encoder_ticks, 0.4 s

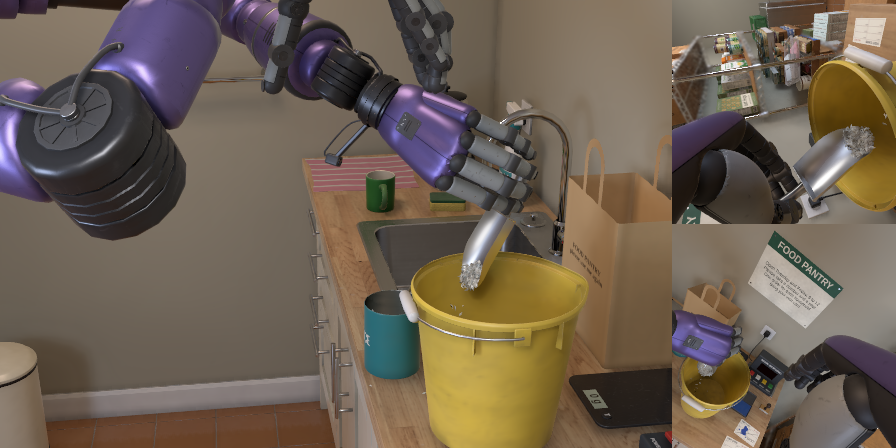R joints 83 40 -48 116 63 -111 58, 713 -281 658, 0 0 -100, 100 0 0, 168, tips 26 -18 216, 37 182 218, 7 183 219, -22 184 213, -49 181 180. L joints 83 19 -95 83 25 -30 -6, 1001 -52 394, 87 5 -49, -6 100 1, 11, tips 26 -62 217, 36 -100 219, 7 -99 218, -22 -96 212, -49 -99 191. Torso joints 788. Camera 551 -1501 945, 11 92 -37, 99 -12 -1
2988,2508,1502,3363,2760,788,2703,168,26,-18,216,37,182,218,7,183,219,-22,184,213,-49,181,180,2988,2261,962,2992,2336,1704,1983,11,26,-62,217,36,-100,219,7,-99,218,-22,-96,212,-49,-99,191,788

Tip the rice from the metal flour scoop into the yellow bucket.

2988,2507,1501,3364,2759,787,2703,168,26,-18,216,37,182,218,7,183,219,-22,184,213,-49,181,180,2885,2301,1027,3062,2093,1756,1949,0,22,-93,206,35,-82,212,8,-90,214,-21,-91,211,-49,-99,191,788
